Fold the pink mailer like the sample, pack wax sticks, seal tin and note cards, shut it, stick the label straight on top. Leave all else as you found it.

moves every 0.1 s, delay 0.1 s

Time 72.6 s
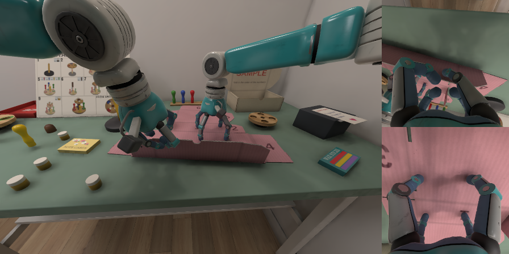C530 R519563352500600500427500568105t500441623i558500623m500559623r438500622e568493302 L482548313519595525441531426007t500501624i519500591m500480591r481500591e400489292 E497530

Lt500499500
L501500501
hold
R502517496t500506500i494500501m500492501r511500501 L500500502
R502508496t500518500i477500500m500475500r528500500 L498500502500504500500
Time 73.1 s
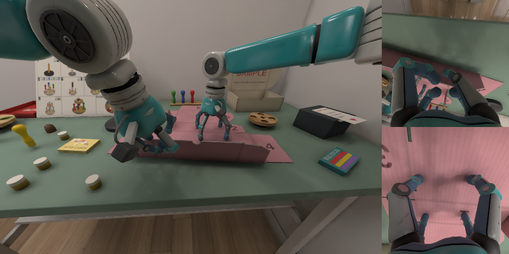C530 R519563352500600500427500568105t500441623i558500623m500559623r438500622e568493302 L481548311519595524441531426006t500500624i519500591m500480591r481500591e400489292 E497530

R502496495t500532497i457500493m500455493r548500494 L495500502499508501500
R501477492500501500500t500540492i446500483m500444483r558500484 L491500502499513502500
R500458489500504501500t500533488i457500479m500457479r545500479 L488500503499517503500
R499451482500506501500t500527487i470500481m500470481r531500480 L488499502498518503500
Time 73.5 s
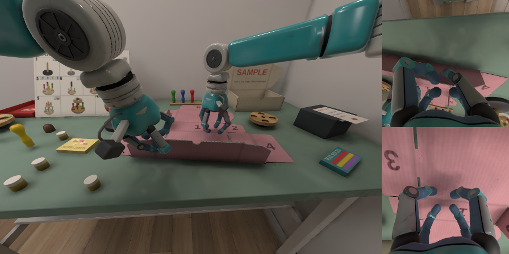C530 R519556349500600500428500569022t500477619i513500614m500513614r486500615e572491301 L479549311520596520430528435006t500500624i519500591m500480591r481500591e397488290 E497530

R499463481500506500500t500490507i520500512m500521512r480500512 L490499501498514502500e493491498
R499482490i521500512m500520512r478500513 L495500500499507501500
Ri521500511m500521511
Ri511500504
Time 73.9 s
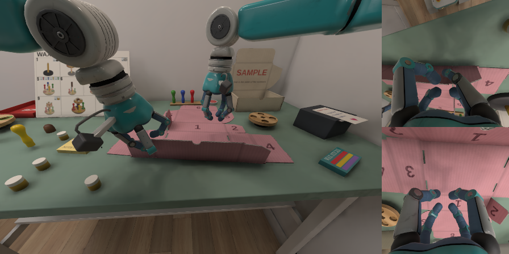C530 R519544344499600500432500574032t500475622i521500621m500521621r478500621e578484302 L475549312520597515419525447006t500500624i519500591m500480591r481500591e394485290 E497530

R500498499
R499494498500501500500t500499500 L499498498500501500500
R498488496500502500500 L498497498500503500500
R497486483500503499500 L495498499500509501500
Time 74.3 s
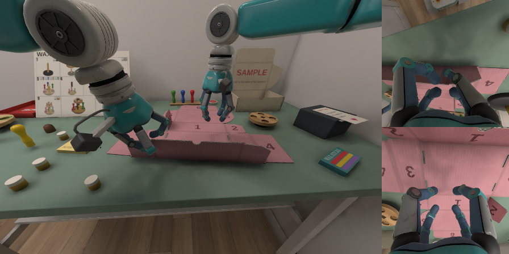C530 R518543343499600500433500574043t500472623i528500623m500528623r472500623e578484302 L475549312520597515418525448006t500500624i519500591m500480591r481500591e394485289 E497530

R496487466 L492499500500515501500
R494490454500501500500 L490500501500518501500
R493494450 L488500501499518501500
R494497456 L489500502499518501500
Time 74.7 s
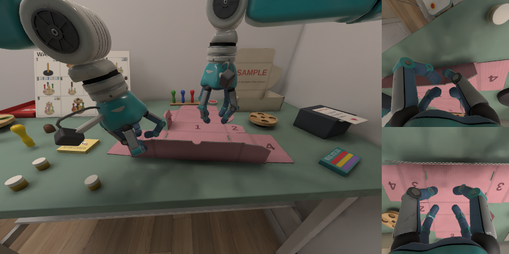C530 R516538328500600500435500576043t500472623i528500623m500528623r472500623e582482302 L471549312521597510408523467006t500500624i519500591m500480591r481500591e392483288 E497530

R496498467 L489500502499518500500
R498498481e501498500 L489500502499519500500
R499498492 L489500502499519501500
L491500502500516501500
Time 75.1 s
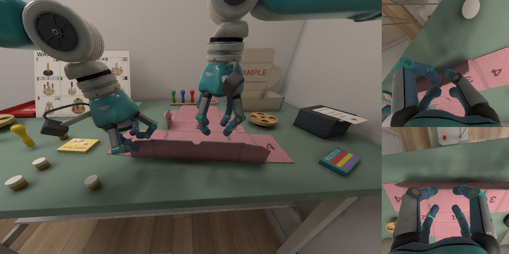C530 R514538316500600500435500576043t500472623i528500623m500528623r472500623e584482301 L466549313522598502403522493006t500500624i519500591m500480591r481500591e389482287 E497530

L493500501500512501500
L496499500500507500500
hold
hold
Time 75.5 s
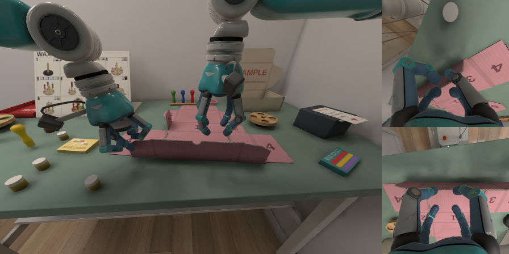C530 R514538316500600500435500576043t500472623i528500623m500528623r472500623e584482301 L464550314521598498403521508006t500500624i519500591m500480591r481500591e388482286 E497530

hold
hold
L500499498
L500498497
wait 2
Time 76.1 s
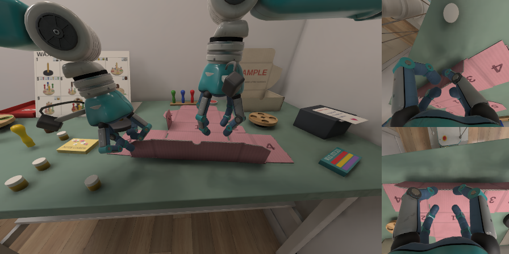C530 R514538316500600500435500576043t500472623i528500623m500528623r472500623e584482301 L464549314521598498403521508006t500500624i519500591m500480591r481500591e387482286 E497530

L500499499
hold
R500500499
R500504499
R500509499
R501516499
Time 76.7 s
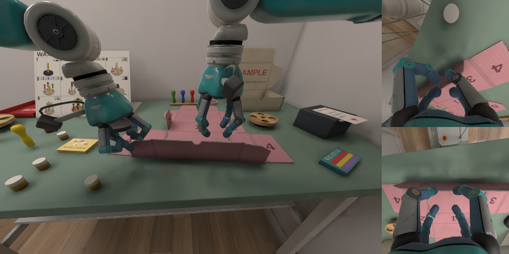C530 R514540316500600500435500576043t500472623i528500623m500528623r472500623e584482301 L464549314521598498403521508006t500500624i519500591m500480591r481500591e387482286 E497530

R501521499501501500500
R501524498
R500524498
R500519499
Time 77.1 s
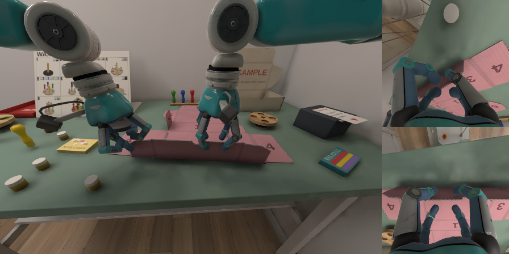C530 R514548316500600500436500577043t500472623i528500623m500528623r472500623e584488301 L464549313521598498403521508006t500500624i519500591m500480591r481500591e387482286 E497530

R501512499
R501505499
hold
hold
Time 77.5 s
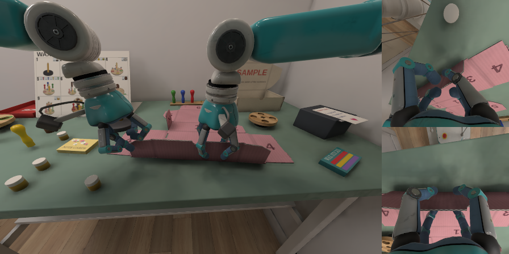C530 R514554316500600500436500577043t500472623i528500623m500528623r472500623e584491300 L464549314521598498403521508006t500500624i519500591m500480591r481500591e387482286 E497530

Rt500504500i496500500m500496500r504500500
Rt500505500i495500500m500495500r505500500
Rt500505500i495500500m500495500r505500500
Rt500505500i495500500m500495500r505500500
Rt500505500i495500500m500495500r505500500
Rt500505500i495500500m500495500r505500500
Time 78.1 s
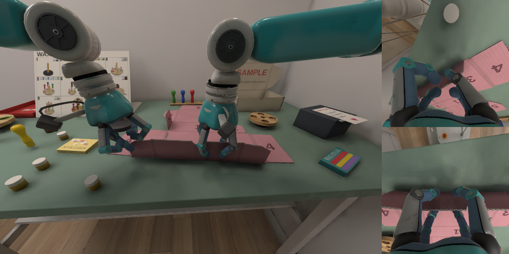C530 R514554316500600500436500577032t500477623i523500623m500523623r477500623e584491300 L464549314521598498403521508006t500500624i519500591m500480591r481500591e387482286 E497530

Rt500505500i494500500m500495500r505500500
Rt500505500i494500500m500495500r505500500
Rt500505500i494500500m500495500r505500500
Rt500505500i494500500m500494500r505500500
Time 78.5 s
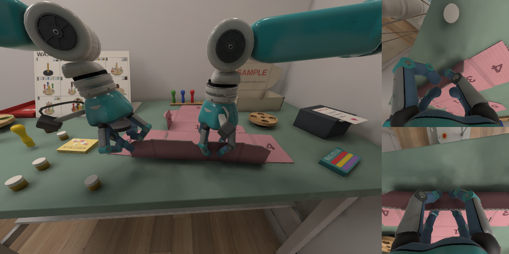C530 R514554316500600500436500577020t500484623i517500624m500518623r483500623e584491300 L464549314521598498403521508006t500500624i519500591m500480591r481500591e387482286 E497530

Rt500505500i494500500m500494500r506500500
Rt500505500i494500500m500494500r506500500
Rt500505500i494500500m500494500r506500500
Ri493500499m500494499r506500499
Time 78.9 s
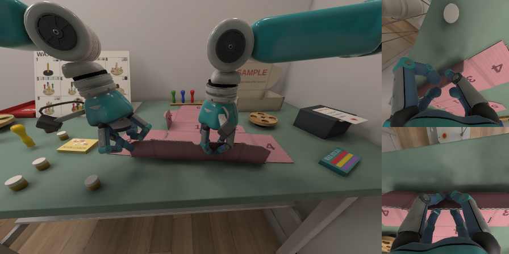C530 R514554316500600500436500577008t500490623i511500624m500512624r488500624e584491300 L464549313521598498403521508006t500500624i519500591m500480591r481500591e387482286 E497530

Rt500507496i489500494m500489494r511500494
Rt500519487i473500478m500473479r527500479
Rt500528476i462500461m500462462r538500462
Rt500529474i461500457m500461458r539500458
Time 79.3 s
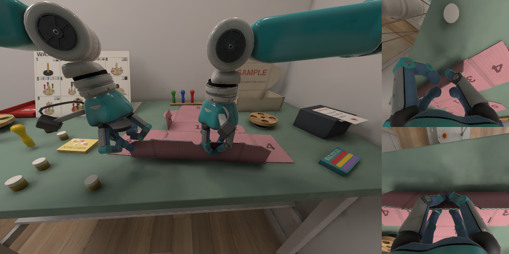C530 R514554316500600501436500577003t500492623i508500624m500509623r491500623e584491300 L464550313521598498403521508006t500500624i519500591m500480591r481500591e387482286 E497530

Rm500462459r538500459
Rt500527476
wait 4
R500500499
R500503499
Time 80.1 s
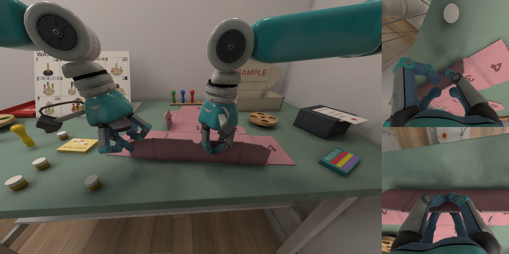C530 R514554316500600501436500577001t500494622i507500623m500508623r492500623e584491300 L464549314521598498403521508006t500500624i519500591m500480591r481500591e387482286 E497530

R500505499
R500507499
R500508499
R500507499499500500500
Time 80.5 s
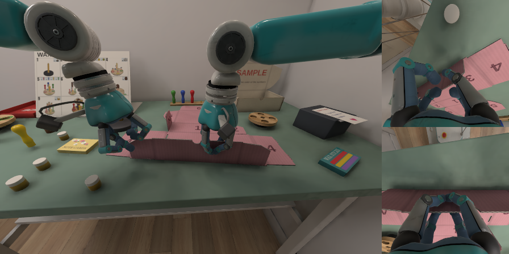C530 R514555317500600501436499577001t500494622i507500623m500508623r492500622e584492300 L464549314521598498403521508006t500500624i519500591m500480591r481500591e387482286 E497530

L500499500
hold
hold
hold
L499500509
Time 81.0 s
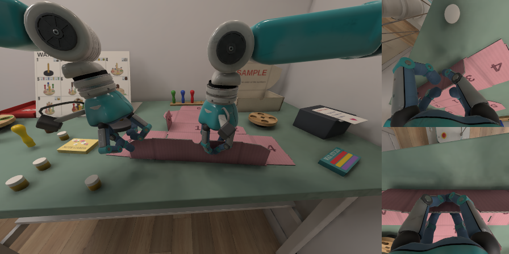C530 R514555317499600501436499576001t500494622i507500623m500508623r492500622e584492300 L464549313521598498403521508006t500500624i519500591m500480591r481500591e387482286 E497530

L499501518500501501500
L501501524
L503500527
L509499526t500501500
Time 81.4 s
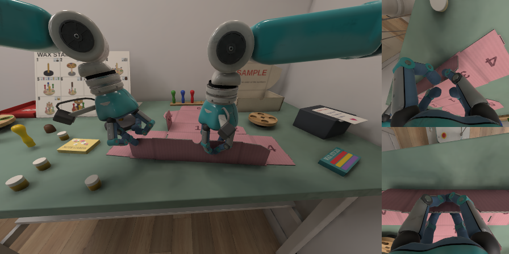C530 R514555317499600501436499576001t500494621i507500623m500508623r492500622e584492300 L464550320520598498402520509006t500500624i519500591m500480591r481500591e390483288 E497530

L516499524
L522499518e526500512
L525499511t500499499e526499511
L527499503
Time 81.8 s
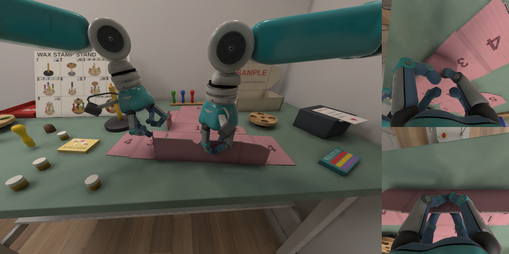C530 R514555317499600501436499576000t500494621i507500623m500508623r492500622e584492300 L472550330520598498402520509008t500501624i519500591m500480591r481500591e400484292 E497530

L528499496
L525499488
L521498483
L514498483t500498498
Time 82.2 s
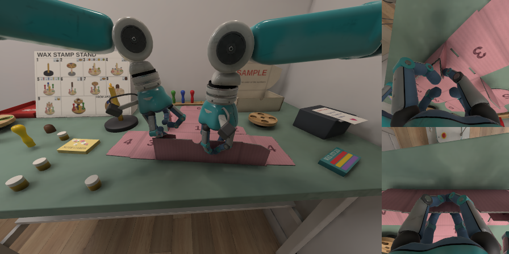C530 R514555317499600501436499576000t500494621i507500623m500508623r492500622e584492300 L483550327520598498402520509008t500501624i519500591m500480591r481500591e408484295 E497530

L508499486
L503500489t500498499
L501499491t500497499
hold
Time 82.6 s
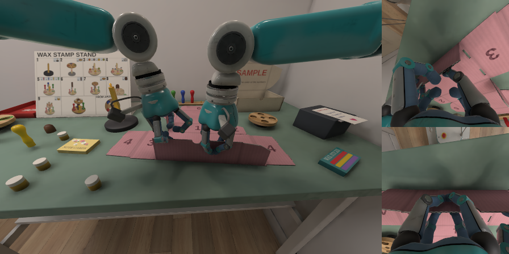C530 R514555316499600501436499576001t500494622i507500623m500508623r492500622e584492300 L486550322520598499402520509007t500500623i519500591m500480591r481500591e409484295 E497530

L499500500t500498499
L494500512
L487500522
L477499523
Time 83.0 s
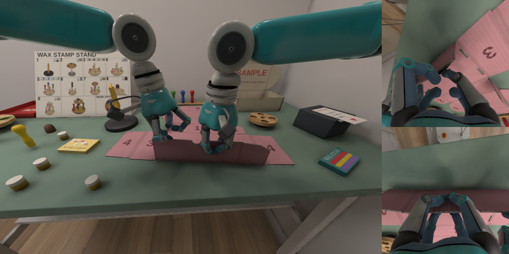C530 R514555316499600501435499576000t500494621i507500623m500508623r492500622e584492300 L484550325520598498403520509005t500498622i519500591m500480591r481500591e409485295 E497530

L470499517t500500501
L470499508t500501501e480496494
L475500501e480495493
L486499498t500501500
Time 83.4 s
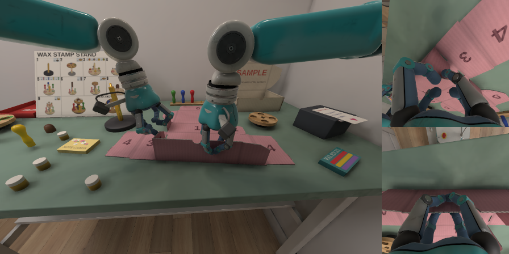C530 R514555317499600501435499576000t500494621i507500623m500508623r492500622e584492300 L472550331520598498403520509006t500499623i519500591m500480591r481500591e403484294 E497530

L495499499
hold
hold
hold
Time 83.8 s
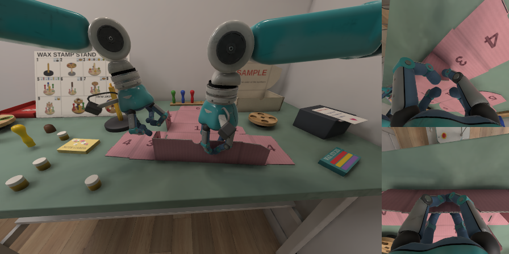C530 R514555317499600501435499576000t500494621i507500623m500508623r492500622e584492300 L470550330520598498403520509006t500500623i519500591m500480591r481500591e400483292 E497530

hold
hold
L500499501
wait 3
R500506499 L495495497500497499500
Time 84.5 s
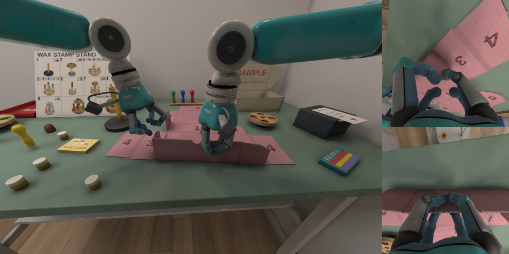C530 R514555317499600501435499576000t500494621i507500623m500508623r492500622e584492300 L470550331520598498402520509006t500500623i519500591m500480591r481500591e400483292 E497530

R501504499 L490489494500492499500
R501500499499501500500 L484482489500488498500
R503496499499501501500 L480477486500484498500
R504491500499501503500 L476479486500483498500
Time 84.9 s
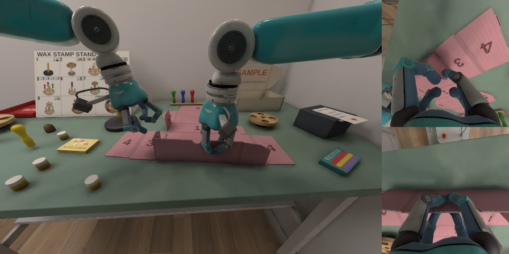C530 R514555316499600500435499576000t500494621i507500623m500508623r492500622e585492300 L466546328522597501403522499006t500500623i519500591m500480591r481500591e394481290 E497530

R503488500498500504500 L475484487500483498500
R503487500497500504500 L473491490500482498500
R502487501498500504500 L471497493501482498500
R502490501499500504500 L470499494501483498500
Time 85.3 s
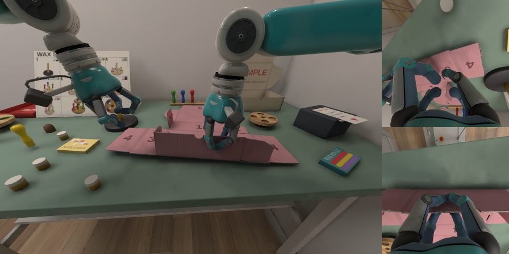C530 R516551316494600497436498577000t500494621i507500623m500508623r492500622e588490299 L455539323524597507407526473006t500500623i519500591m500480591r481500591e381476282 E497530

R502493499499500503500 L470499494501483498500e477492478
R501496499 L471499494501482498500e478492477
L472499494501483498500
L477499495500487499500
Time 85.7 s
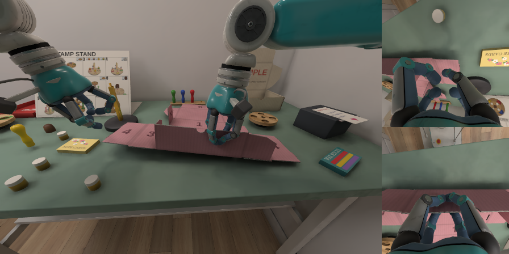C530 R516548317490599496436497577000t500494621i507500623m500508623r492500622e591490299 L442539321525596516419529450006t500500623i519500591m500480591r481500591e370473272 E497530

L484499496500491499500
L492499498501495499500
hold
hold
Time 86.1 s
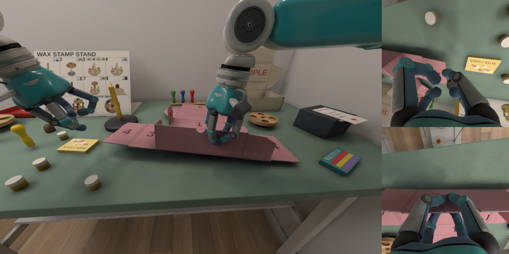C530 R516548317490599496436497577000t500494621i507500623m500508623r492500622e590490299 L435539320524595520428531439006t500500623i519500591m500480591r481500591e366472266 E497530

hold
hold
L500498499
L500498498
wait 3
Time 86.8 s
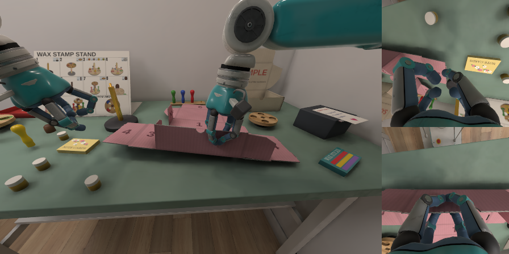C530 R516548317490599496436497577000t500494621i507500623m500508623r492500622e590490299 L435539320524595520428532439006t500500623i519500591m500480591r481500591e365472266 E497530

L501508500
L503518501
L504526502499500501500
L504529503
